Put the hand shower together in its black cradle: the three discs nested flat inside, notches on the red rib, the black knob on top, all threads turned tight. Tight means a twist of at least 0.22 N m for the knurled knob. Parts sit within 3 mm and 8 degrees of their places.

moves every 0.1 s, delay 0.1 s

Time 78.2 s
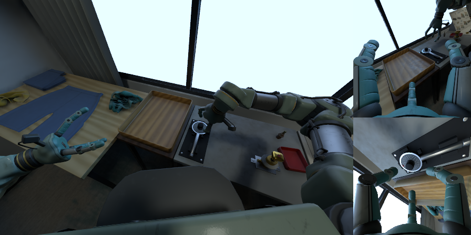C549 R540615343495593535402502481069t500457647i537521647m463521646e611567310 L431587309579507561561472425142t500582647i571459647m429459647e375606207

R502497490505500501500
R501499495
hold
R500500499500500500500
hold
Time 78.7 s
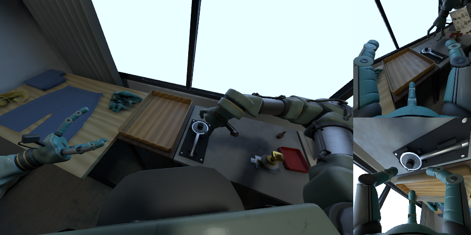C549 R540614340494591541402502482069t500457647i537521647m463521646e613567308 L431587309579507561561472425142t500582647i571459647m429459647e375606207

hold
hold
hold
hold
hold
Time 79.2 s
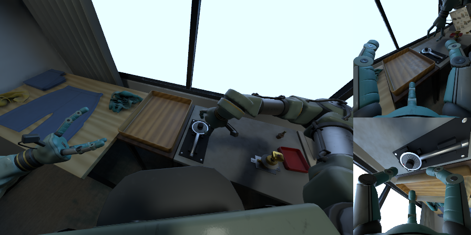C549 R540614340494591541402502482069t500457647i537521647m463521646e613568308 L431587309579507561561472425142t500582647i571459647m429459647e375606207

done
